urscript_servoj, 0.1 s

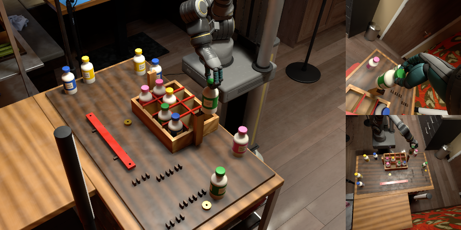R joints -64 11 -33 86 38 63 -61, 383 330 292, 0 0 -100, 15 99 0, 20, tips 13 23 104, 20 56 105, 4 55 105. Torso joints 524. Base. Camera 992 979 977, -43 -59 -68, -81 58 0
servoj([-1.1114, 0.1924, -0.5837, 1.5073, 0.6628, 1.0970, -1.0581])
rq_move(191)
set_thumb([0.013, 0.023, 0.104])
set_index([0.020, 0.056, 0.105])
set_middle([0.004, 0.055, 0.105])
set_torso([0.524])
set_base([0.000, 0.000, 0.0000])

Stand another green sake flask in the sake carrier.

servoj([-1.0746, 0.0101, -0.6003, 1.7289, 0.6159, 1.1060, -1.2142])
rq_move(237)
set_thumb([0.016, 0.051, 0.092])
set_index([0.018, 0.042, 0.100])
set_middle([0.004, 0.041, 0.099])
set_base([0.000, 0.000, 0.0001])
